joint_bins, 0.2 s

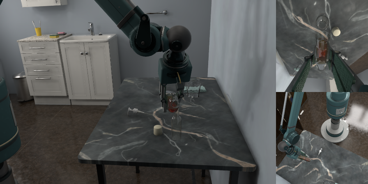R joints 51 45 139 22 98 -108, 647 -583 107, 21 34 -92, -85 53 0, 40. Torso joints 179. Camera 8 -1247 518, 54 76 -36, 80 -60 -5

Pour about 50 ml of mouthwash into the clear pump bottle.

129 129 128 132 130 127 45 128
